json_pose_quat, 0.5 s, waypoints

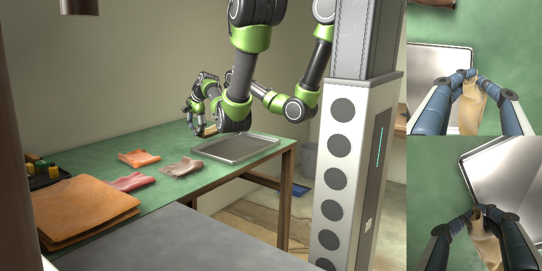R 587 -266 86, 0 0 -100, -97 25 0, 0, tips 0 -7 146, 12 11 147, -12 11 148. L 585 -62 86, 0 -1 -100, 100 2 0, 0, tips 0 8 146, 12 -4 146, -12 -7 148. Base. Camera -462 975 534, 66 -68 -30, -72 -69 -1
{"right": {"position": [0.587, -0.266, 0.086], "rotation": [0.000, -0.613, 0.790, 0.002], "gripper": 0.000, "thumb": [0.000, -0.007, 0.146], "index": [0.012, 0.011, 0.147], "middle": [-0.012, 0.011, 0.148]}, "left": {"position": [0.585, -0.062, 0.086], "rotation": [0.003, 0.699, 0.715, -0.003], "gripper": 0.000, "thumb": [0.000, 0.008, 0.146], "index": [0.012, -0.004, 0.146], "middle": [-0.012, -0.007, 0.148]}, "base": [0.000, 0.000, 0.000]}

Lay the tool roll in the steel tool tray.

{"right": {"position": [0.556, -0.286, 0.075], "rotation": [0.001, -0.598, 0.802, 0.003], "thumb": [0.000, 0.012, 0.136], "index": [0.012, -0.004, 0.140], "middle": [-0.012, -0.006, 0.141]}, "left": {"position": [0.551, -0.081, 0.075], "rotation": [0.002, 0.707, 0.707, -0.002], "thumb": [0.000, -0.011, 0.136], "index": [0.012, 0.009, 0.140], "middle": [-0.012, 0.011, 0.140]}}
